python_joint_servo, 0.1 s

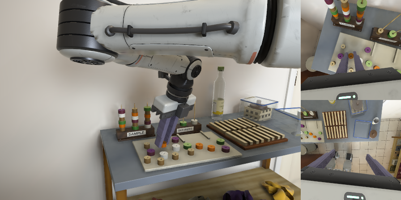R joints 125 31 -99 96 -59 97 -116, 422 -127 299, 0 0 -100, 0 -100 0, 128. L joints 94 67 -108 117 64 -74 88, 461 356 38, 28 18 -94, 54 -84 0, 21. Torso joints 287. Base. Camera -153 477 343, 96 -13 -26, -14 -99 -1
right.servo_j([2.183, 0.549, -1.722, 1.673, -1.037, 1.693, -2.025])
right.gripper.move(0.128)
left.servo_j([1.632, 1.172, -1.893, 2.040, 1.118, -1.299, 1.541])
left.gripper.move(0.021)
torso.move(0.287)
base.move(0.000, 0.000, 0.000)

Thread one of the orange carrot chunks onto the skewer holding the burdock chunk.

right.servo_j([2.185, 0.548, -1.721, 1.669, -1.035, 1.697, -2.026])
left.servo_j([1.698, 1.144, -1.879, 2.009, 1.190, -1.325, 1.460])
left.gripper.move(0.011)
torso.move(0.285)
